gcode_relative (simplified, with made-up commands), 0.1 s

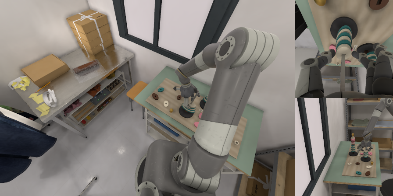R 509 -63 142, -16 -43 -89, 93 -37 0, 50, tips 0 -38 176, 30 96 176, 0 35 178, -30 94 176. Base. Camera 10 170 869, 55 11 -83, 19 -98 0

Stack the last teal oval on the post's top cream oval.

G91 G1 X0.3 Y1.1 Z0.4 A0.0 B0.0 C0.0 S55.4
M100 (index) 0.0 2.3 -1.6
M100 (middle) 0.0 1.2 0.0
M100 (ring) 0.0 2.9 -2.1
